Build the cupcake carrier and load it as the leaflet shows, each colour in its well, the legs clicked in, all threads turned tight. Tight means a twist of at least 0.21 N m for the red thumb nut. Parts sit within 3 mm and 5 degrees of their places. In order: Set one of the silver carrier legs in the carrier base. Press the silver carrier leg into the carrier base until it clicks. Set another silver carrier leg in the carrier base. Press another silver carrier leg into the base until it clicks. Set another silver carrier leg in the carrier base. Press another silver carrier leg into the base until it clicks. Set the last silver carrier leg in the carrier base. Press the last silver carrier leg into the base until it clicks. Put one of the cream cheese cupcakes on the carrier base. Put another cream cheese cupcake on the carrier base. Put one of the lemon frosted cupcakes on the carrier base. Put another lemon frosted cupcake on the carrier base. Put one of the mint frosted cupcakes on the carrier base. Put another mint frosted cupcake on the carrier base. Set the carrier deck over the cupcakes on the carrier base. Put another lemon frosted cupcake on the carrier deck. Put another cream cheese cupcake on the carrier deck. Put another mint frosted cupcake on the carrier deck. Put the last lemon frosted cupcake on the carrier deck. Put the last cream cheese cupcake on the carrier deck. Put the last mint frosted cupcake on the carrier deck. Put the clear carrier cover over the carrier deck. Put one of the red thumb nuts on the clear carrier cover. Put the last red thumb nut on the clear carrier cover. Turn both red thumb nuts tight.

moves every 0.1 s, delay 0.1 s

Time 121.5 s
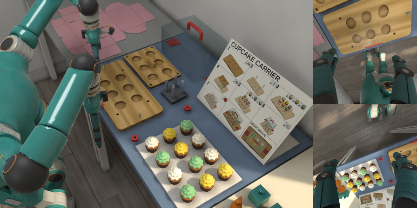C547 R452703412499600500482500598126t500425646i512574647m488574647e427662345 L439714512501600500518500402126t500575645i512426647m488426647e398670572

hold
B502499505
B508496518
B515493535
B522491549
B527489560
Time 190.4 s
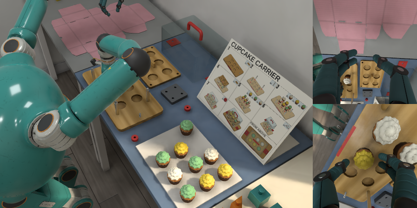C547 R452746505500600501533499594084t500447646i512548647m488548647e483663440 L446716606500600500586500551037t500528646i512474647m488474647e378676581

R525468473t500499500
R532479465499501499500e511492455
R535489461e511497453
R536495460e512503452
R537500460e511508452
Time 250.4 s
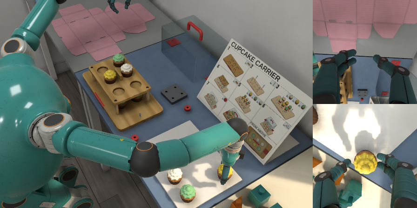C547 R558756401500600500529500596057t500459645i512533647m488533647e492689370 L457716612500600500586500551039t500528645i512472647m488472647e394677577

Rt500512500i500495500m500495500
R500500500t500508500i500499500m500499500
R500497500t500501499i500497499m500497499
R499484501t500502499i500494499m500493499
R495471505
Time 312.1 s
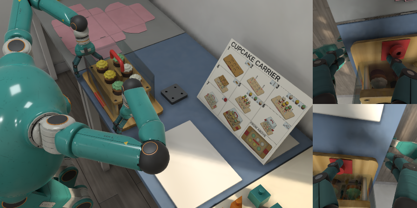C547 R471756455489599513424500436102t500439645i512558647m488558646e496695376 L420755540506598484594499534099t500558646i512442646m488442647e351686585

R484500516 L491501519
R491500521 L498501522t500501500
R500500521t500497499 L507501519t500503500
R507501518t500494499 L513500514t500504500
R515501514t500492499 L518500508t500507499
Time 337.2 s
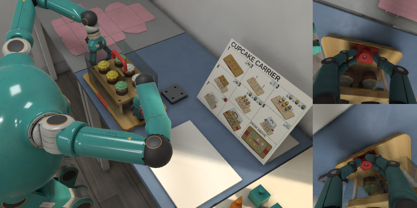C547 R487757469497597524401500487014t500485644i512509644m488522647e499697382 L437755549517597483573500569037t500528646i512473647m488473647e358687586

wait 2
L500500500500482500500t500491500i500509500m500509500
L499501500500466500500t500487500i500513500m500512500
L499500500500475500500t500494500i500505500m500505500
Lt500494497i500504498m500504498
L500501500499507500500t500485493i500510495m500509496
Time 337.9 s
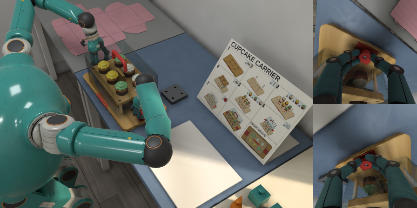C547 R487757469497597524401500487014t500485644i512509645m488522647e499697382 L437755549521597489547500588023t500521647i512480647m488481647e357686586

L500501500499517500500t500476489i500517493m500515494
L500500500500524500500t500477489i500517493e503498500
L500500501500528500500t500476489i500519493m500512495
L500499500500531500500
L500500501500531500500i500520493
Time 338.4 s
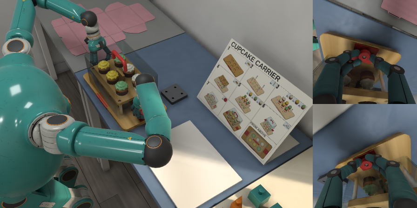C547 R487757469497597524401500487014t500485644i512509645m488522647e499697382 L437755549516597482576500566018t500518645i512480646m488486645e359687586

L499500502500527500500i500522492
L498500503500522500500t500479490i500523491m500508497
L498500503500513500500
Li500525490m500504499
hold
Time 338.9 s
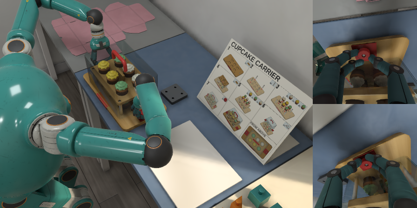C547 R487757469497597524401500487014t500485644i512509645m488522647e499697382 L438755548508597477594500535015t500517644i512479647m488491643e363688587

L498501504501502500500
hold
Rt500515494i500502502m500477491 Lt500484493i500519492m500502499
Rt500505498i500501500m500491497 L498500504t500495498i500507498m500501500
R500498504t500499500m500501500 Lt500501500i500499500m500499500
Rt500498500i500503500m500502500 Lt500502500i500498500m500498500
R500496503t500497500i500504500m500502500 L498498504t500503500i500497500m500496500
R500487501t500496500i500505501m500503500 L497490506t500503500i500496500m500495501
R501477498500500499500t500488500i500519501m500511499 L497480508t500513500i500490499m500481502
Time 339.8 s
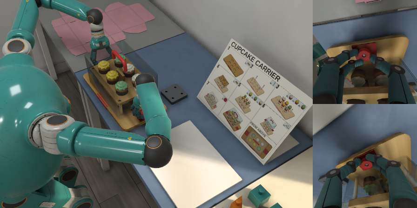C547 R487756469497597524401500488019t500482645i512510644m488525647e499697382 L437754548508597477594500534020t500520645i512476647m488489643e362687587

R505468491498500499500t500486501i500523501m500512500 L493471512502501500500t500513500m500478502
R511465482495500500500m500506500 L489467517505500502500t500510500i500494499m500484502
R516461477492500499500t500494501i500508501m500500499 L485463522507500503500i500498500
R519460475490500499500t500497500m500498500 L482461526508500503500
R520460474490499499500i500499500 L481461527509500504500e487488495
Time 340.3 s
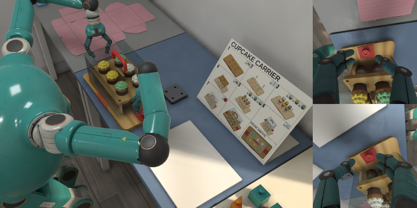C547 R493737461499599516401501488050t500467646i512534647m488534646e496688378 L431737558506599485594499533049t500534645i512467647m488468646e354683585

R520461474490499499500 L481462527509501504500
R517467477491500499500 L484467523508501503500
R513474482493500499500 L487475518507500503500
R508485490496500499500 L493487510
Re499496501 L498496503
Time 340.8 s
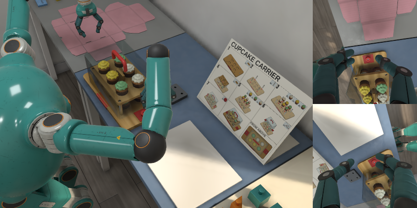C547 R502720449500600501401500488050t500466645i512533646m488533647e494683378 L422719571501600499594500533049t500534645i512467647m488468646e350679583

hold
hold
R499500500499500500500
hold
L501500500
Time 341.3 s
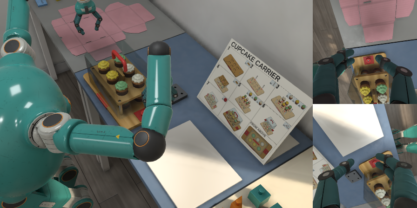C547 R502719448500600500401500488050t500466645i512533646m488533647e494682378 L422719571500600500594500533049t500534645i512467647m488468646e351679583

hold
hold
L500500499
hold
L500500500
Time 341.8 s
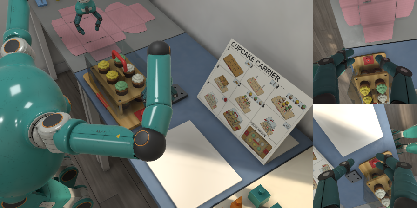C547 R502719448500600500401500488050t500466645i512533646m488533647e494682378 L422719571500600500594500533049t500534645i512467647m488468646e351679583

hold
hold
hold
hold
hold
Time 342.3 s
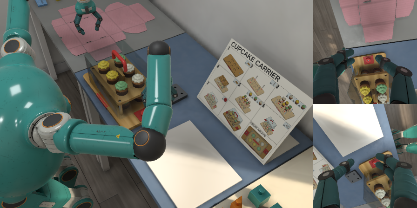C547 R502719448500600500401500488050t500466645i512533646m488533647e494682378 L422719571500600500594500533049t500534645i512467647m488468646e351679583

done
